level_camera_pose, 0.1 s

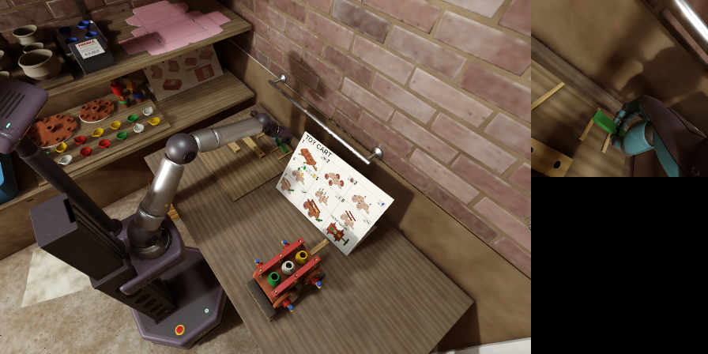R 66 970 896, 1 100 0, 81 0 59, 14, tips 16 32 125, 24 62 125, 6 60 126, -10 42 56, -22 42 51. Base. Camera 1865, 0 81 59, 100 1 0
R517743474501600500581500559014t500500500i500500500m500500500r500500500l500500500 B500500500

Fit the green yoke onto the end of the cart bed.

R510739459500600500581500559000t501512496i499496499m500494498
